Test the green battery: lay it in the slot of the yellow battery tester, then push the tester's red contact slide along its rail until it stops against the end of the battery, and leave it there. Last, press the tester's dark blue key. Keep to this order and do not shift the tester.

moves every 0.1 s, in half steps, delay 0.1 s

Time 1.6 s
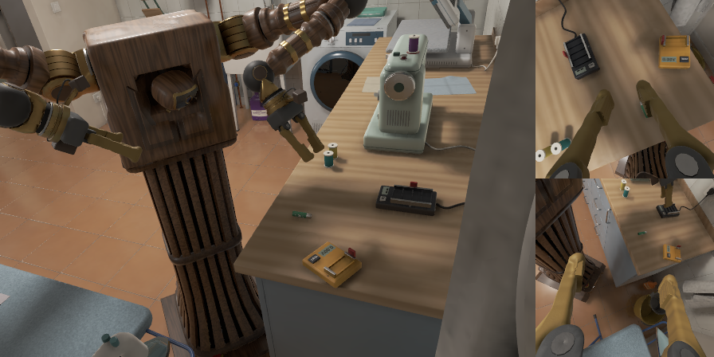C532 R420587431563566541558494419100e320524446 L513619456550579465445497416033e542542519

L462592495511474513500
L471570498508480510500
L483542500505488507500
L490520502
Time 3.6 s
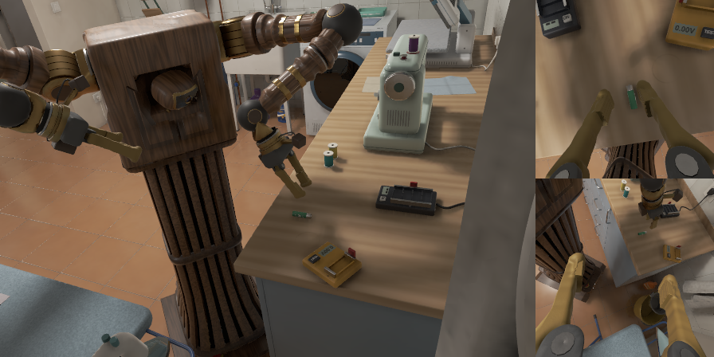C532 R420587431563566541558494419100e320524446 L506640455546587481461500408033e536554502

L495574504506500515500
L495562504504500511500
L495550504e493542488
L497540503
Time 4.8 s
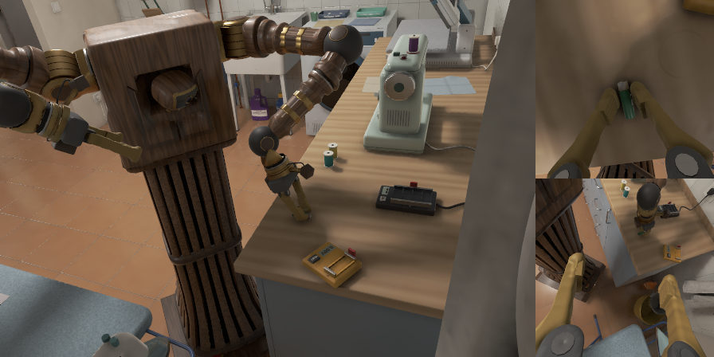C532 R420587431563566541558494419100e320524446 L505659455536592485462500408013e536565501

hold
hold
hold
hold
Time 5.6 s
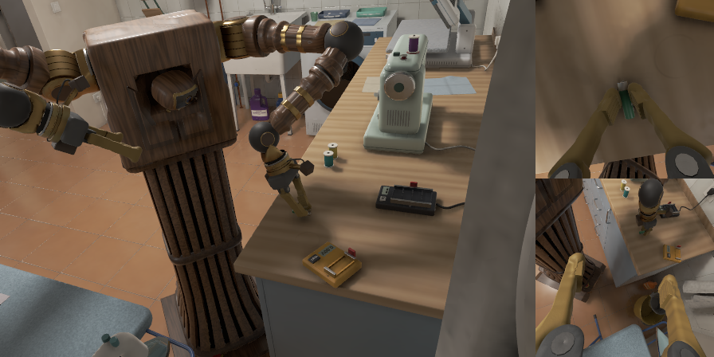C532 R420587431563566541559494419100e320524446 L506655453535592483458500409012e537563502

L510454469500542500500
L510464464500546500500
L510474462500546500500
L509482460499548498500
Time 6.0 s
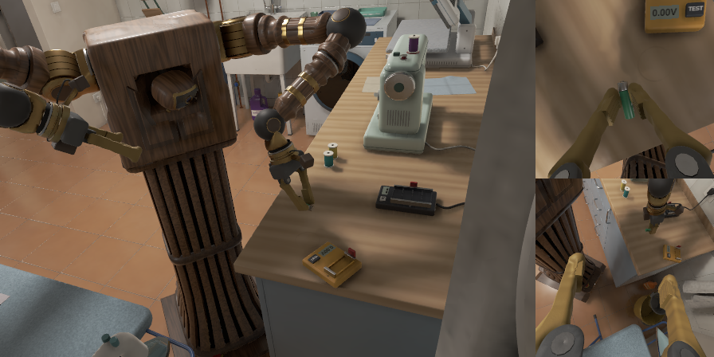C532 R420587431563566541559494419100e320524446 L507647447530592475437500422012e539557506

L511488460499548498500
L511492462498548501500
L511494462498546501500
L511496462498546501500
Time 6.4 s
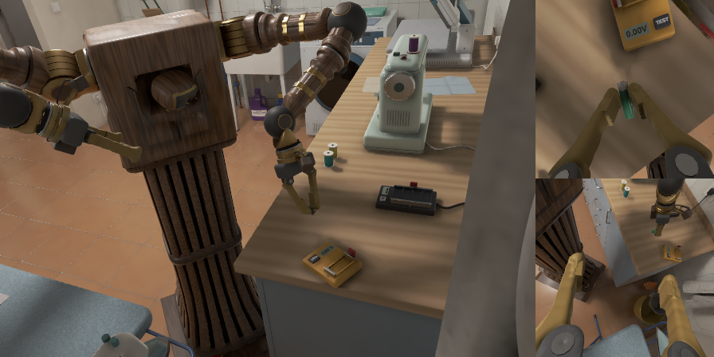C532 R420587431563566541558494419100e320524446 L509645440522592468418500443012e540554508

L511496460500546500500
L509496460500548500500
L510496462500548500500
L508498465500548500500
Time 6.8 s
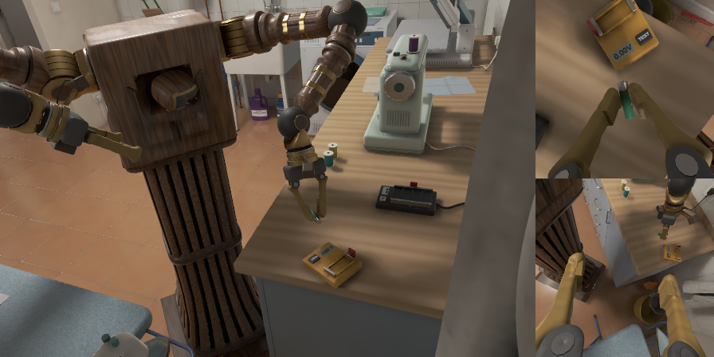C532 R420587431563566541558494419100e320524446 L511645432512592463405500469012e540553509

L508498465500546500500
L508498463498546501500e489522476
L508498463498548501500
L508498465498548501500
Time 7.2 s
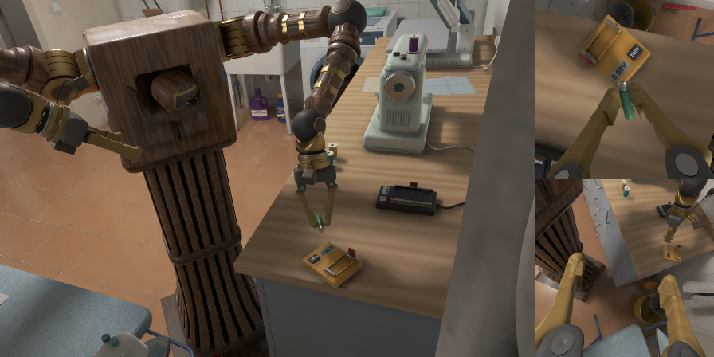C532 R420587431563566541558494419100e320524446 L513645425501592461400499496012e540553508

L509498467499548498500
L509498467499548498500
L509500467499548498500
L509502467500548500500
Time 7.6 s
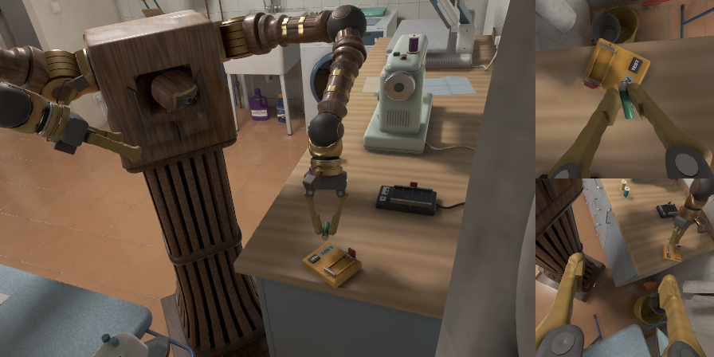C532 R420587431563566541558494419100e320524446 L515645418490592462403500525012e539556507

L507500468498546501500
L507500468498548501500
L507498468497548499500
L509500467499548498500
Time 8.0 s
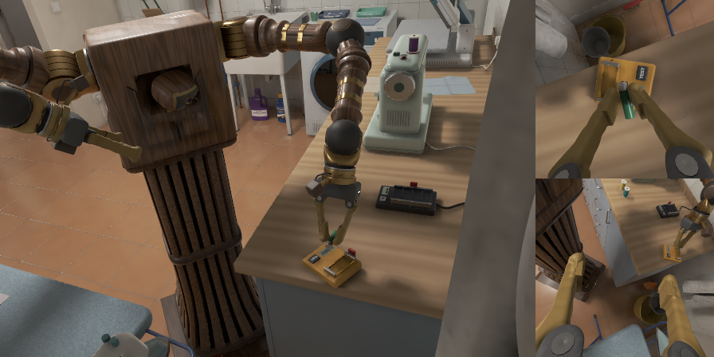C532 R420587431563566541558494419100e320524447 L517645411479592466414499551012e538563503

L508502469499544498500
L507504474499540498500
L504504482499532498500
L502502489499524498500
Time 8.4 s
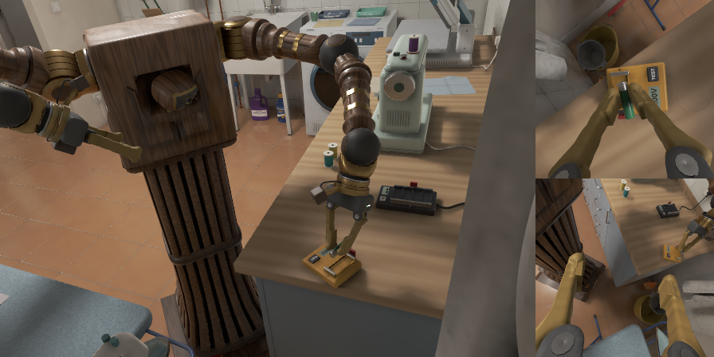C532 R420587431563566541558494419100e320524447 L519646405471592473430499571012e533569497

L499500498499514498500
hold
L498498507
hold
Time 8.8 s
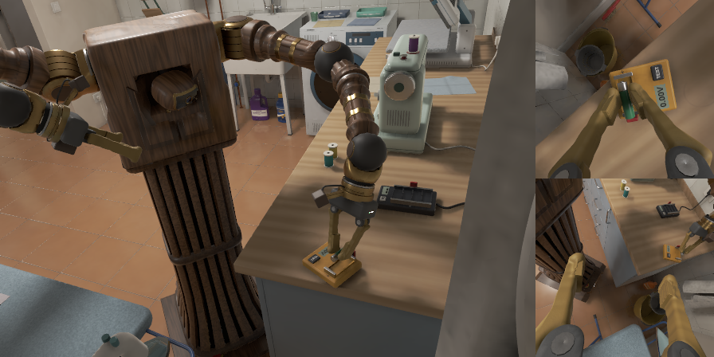C532 R420587431563566541558494419100e320524447 L519647404470592475436500577012e530572493

L495496508500502500500
hold
hold
hold
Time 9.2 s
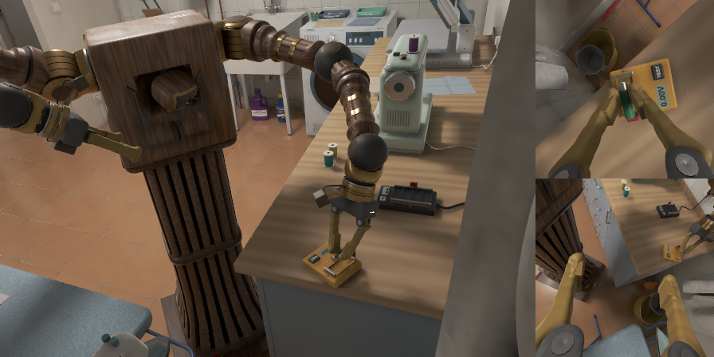C532 R420587431563566541558494419100e320524446 L519647403469592475436499577012e529572493

L490510508
L488522507499502498500
L486530509
L491528510499502498500
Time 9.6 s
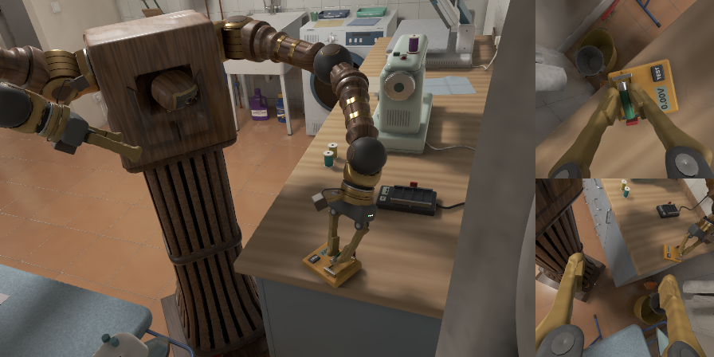C532 R420587431563566541558494419100e320524446 L518650403469592476437499578012e529574493

L495518510
L495508508500502500510
hold
hold
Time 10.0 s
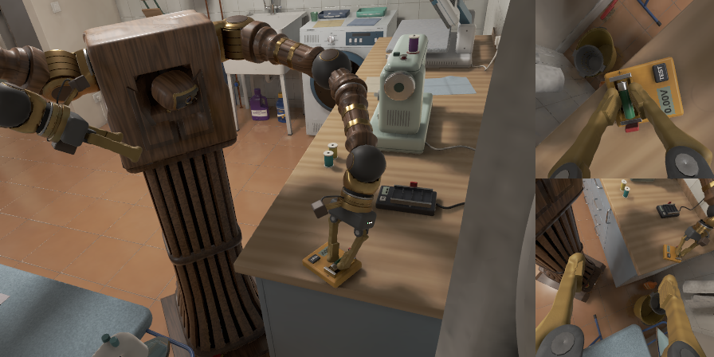C532 R420587431563566541558494419100e320524446 L518653403469592476437499578017e528576492

hold
hold
hold
L493480509499496498500
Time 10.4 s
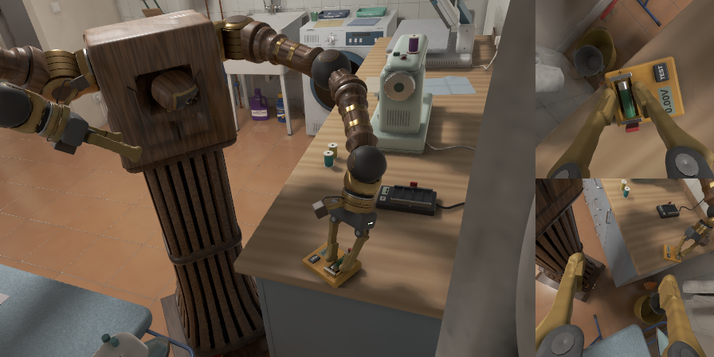C532 R420587431563566541558494419100e320524446 L518653403469592476437499578022e527576492

L496464508499488498500
L499458509497476499500
L499464509497468499500
L499478509497458499500
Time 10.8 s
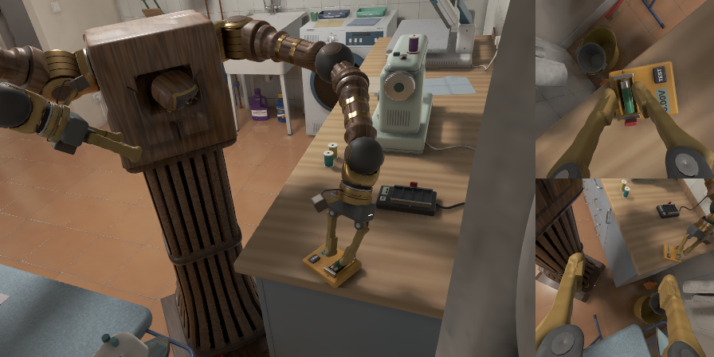C532 R420587431563566541559494419100e320524446 L518649404472592472431500572022e530573494

L502484506497454499500
L500492506498452501500
L500494506498452501540
L500496506498450501540
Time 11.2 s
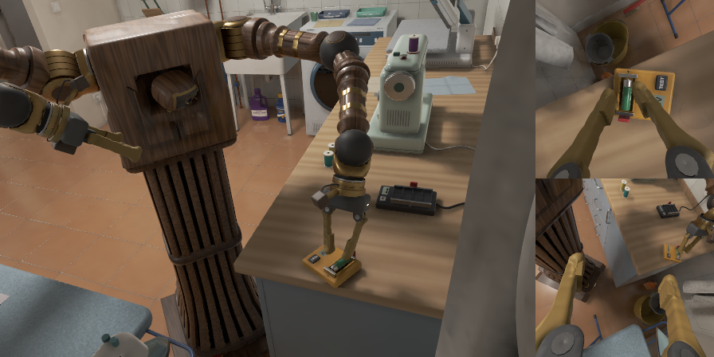C532 R420587431563566541559494419100e320525446 L519647404480591465414501551022e533568497

L501496504497450499540
L500496504497450499540
L500496504497452499522
L500496506497452499500
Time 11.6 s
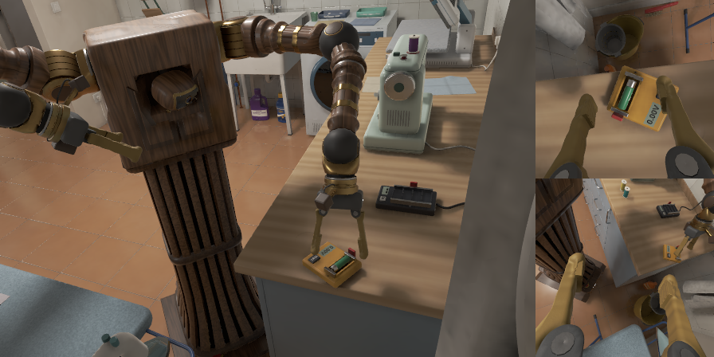C532 R420587431563566541559494419100e320524446 L519647404491591459403501523085e533562497

L500498506498452501500
L501498508500450500500
L500498506500450500500
L500498506499450498500
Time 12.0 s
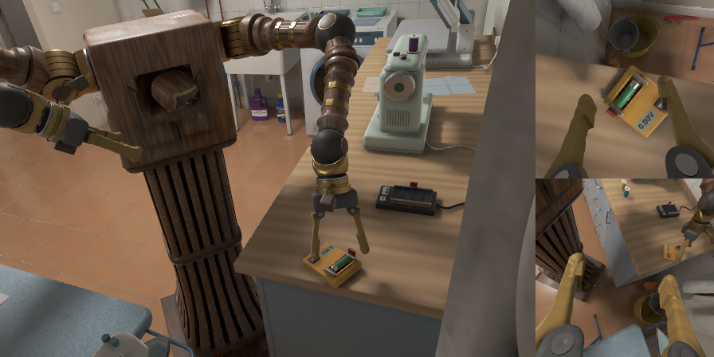C532 R420587431563566541559494419100e320524446 L520647404503591458400501495085e531557495

L501500508497450499500
L501500508497450499500
L501500508497450499500
L501498508497452499500
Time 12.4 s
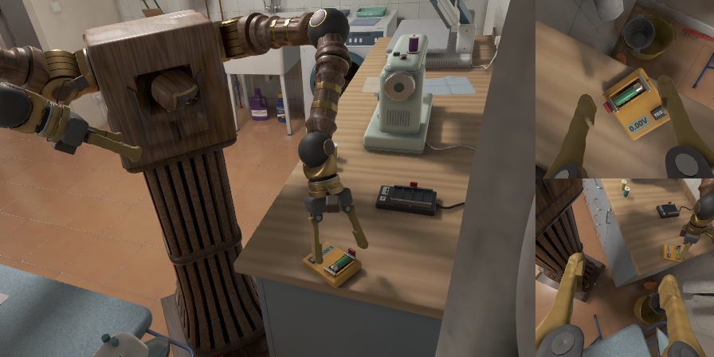C532 R420587431563566541559494419100e320524446 L521647404515590460406501466085e526553491

L501498508497454499500
L500498506497460499500
L500498506500466500500
L498498507500480500500
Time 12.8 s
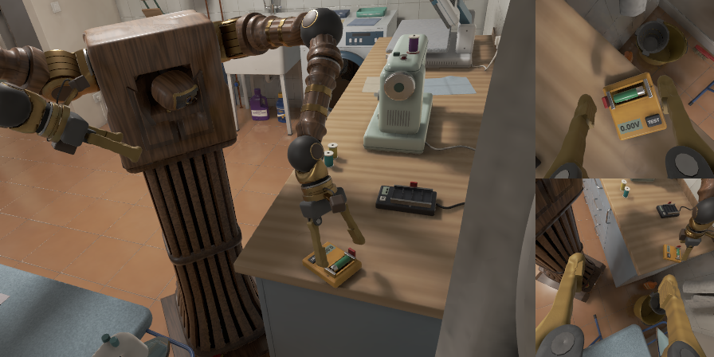C532 R420587431563566541558494419100e320524446 L521647404526590464418500442085e522552487

L498498507500490500500
hold
hold
hold
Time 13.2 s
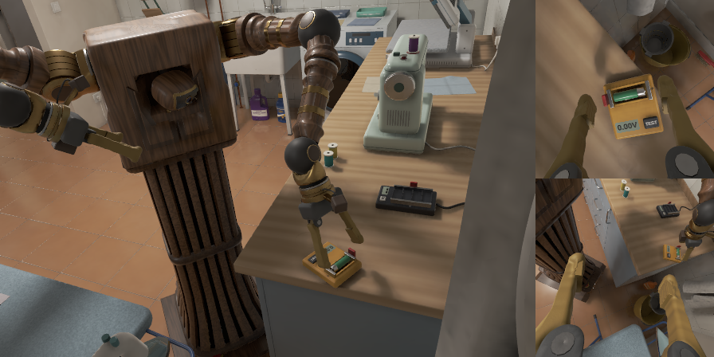C532 R420587431563566541559494419100e320524446 L521647404528590466422500437085e521552486

L498510505
L500522504499500498500
L500530504
L498528505
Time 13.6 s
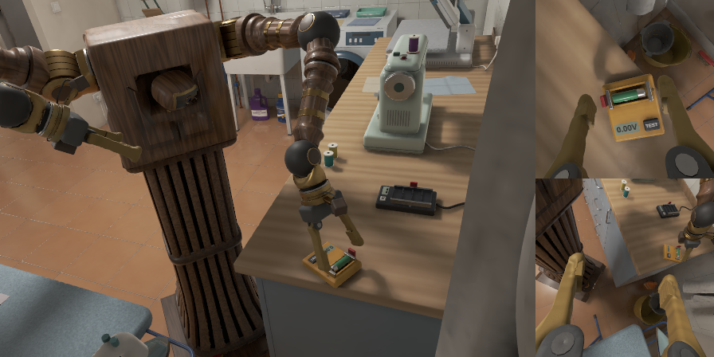C532 R420587431563566541558494419100e320524446 L521650404528590466422500437085e520553486

L498520505
L496510506500500500489
hold
L493498505
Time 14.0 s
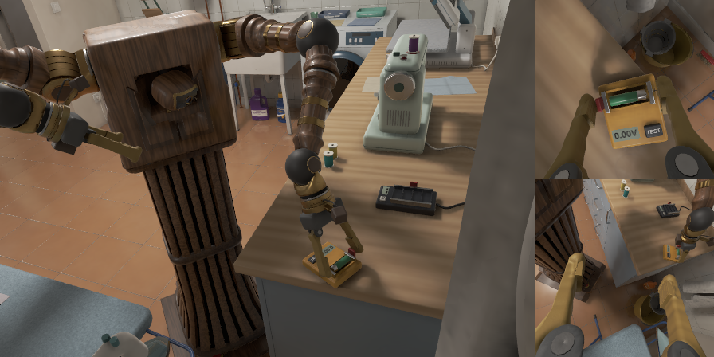C532 R420587431563566541558494419100e320524446 L521653404528590466422500437075e519556485

hold
L495498504499500498491
hold
L498498505
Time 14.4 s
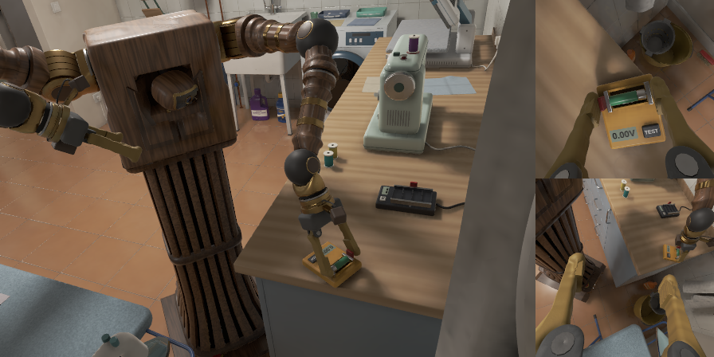C532 R420587431563566541558494419100e320524446 L521653404528590466422500437067e519556484

hold
L498498505500500500497
hold
hold
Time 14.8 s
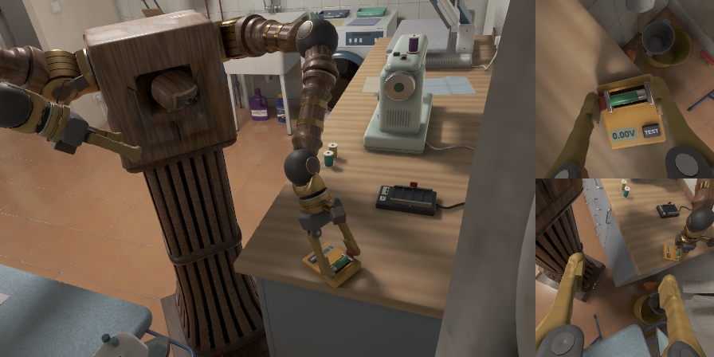C532 R420587431563566541558494419100e320524446 L520653403528590466422500437067e519556484

hold
hold
hold
hold
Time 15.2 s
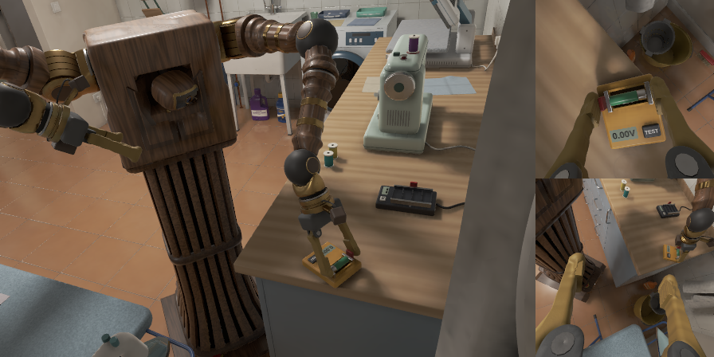C532 R420587431563566541558494419100e320524446 L520653403528590466422500437067e519556484

L500498504
hold
hold
hold
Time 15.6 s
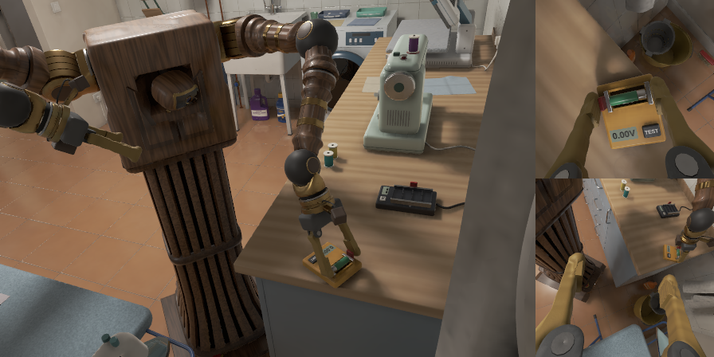C532 R420587431563566541558494419100e320524446 L521653403528590466422500437067e519556484

L498498505499500498513
hold
hold
hold
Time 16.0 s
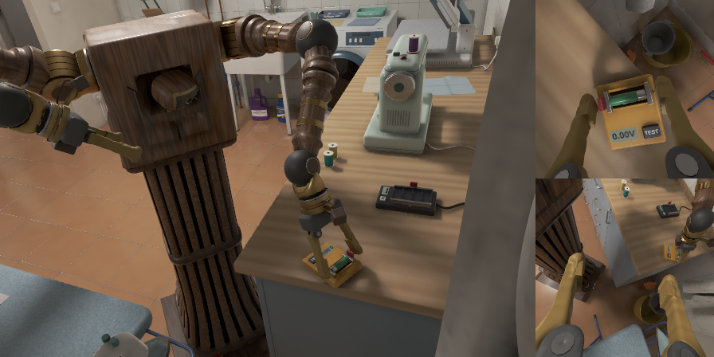C532 R420587431563566541558494419100e320524446 L521653403528590466422501437080e519557484

L496494508
L495476508
L487460511
L469462520
